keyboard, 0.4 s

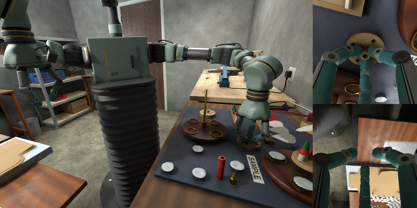R -343 109 390, 0 100 0, -72 0 -69, 31, tips 0 -23 146, 20 12 147, -20 12 146. L 318 312 432, 1 100 0, 38 0 -93, 13, tips 0 15 146, 13 -7 146, -12 -7 146. Base. Camera 352, -2 35 94, 100 6 0

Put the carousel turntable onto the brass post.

R> x1 L> a12 r47 w11 x13
